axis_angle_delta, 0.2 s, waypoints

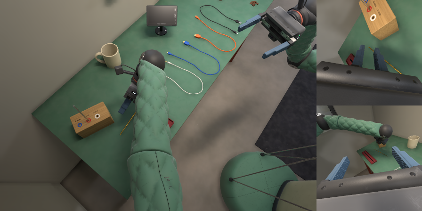R 638 -54 326, 45 87 -18, 89 -46 -3, 110. L 894 310 111, 13 72 -68, 41 -66 -63, 25. Camera 633 446 737, 24 -33 -91, -80 -60 1

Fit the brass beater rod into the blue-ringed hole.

right position: 0.1 0.0 0.0
left position: -0.2 -0.6 -0.7; rotation: -0.04 -0.60 0.80 15.6
